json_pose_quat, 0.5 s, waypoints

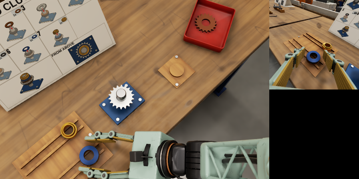R 921 235 56, 65 53 -54, 63 -77 0, 73. Camera 753 228 930, 25 -24 -94, -68 -74 1
{"arm": {"position": [0.921, 0.235, 0.056], "rotation": [0.163, -0.828, -0.295, -0.449], "gripper": 0.073}}

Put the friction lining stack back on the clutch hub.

{"arm": {"position": [0.920, 0.235, 0.041], "rotation": [0.161, -0.829, -0.292, -0.449]}}
